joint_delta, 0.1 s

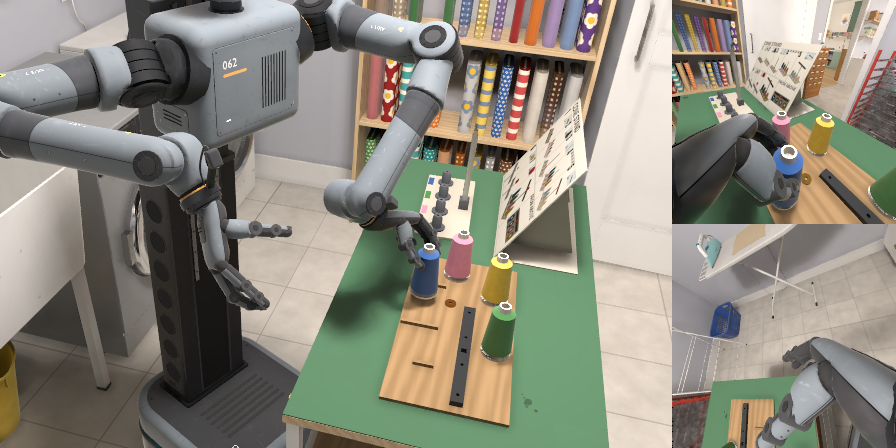R joints -44 85 38 133 -111 49 -40, 457 -287 292, 63 63 -45, 26 -72 -64, 96, tips 17 -13 122, 29 106 123, 6 107 125, -18 107 121. L joints 90 29 -112 99 -120 96 26, 491 124 115, 63 8 -77, 12 -99 0, 40, tips 16 -20 123, 26 -75 125, 6 -76 124, -13 -40 60. Torso joints 727. Base. Camera 1055 -880 916, -53 66 -54, 76 65 4

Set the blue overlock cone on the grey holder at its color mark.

R500500501502499501502500i500500500m500500500r500500500 L525560504585530531538485t501485497i499509499m500508498r500500498 B500500500
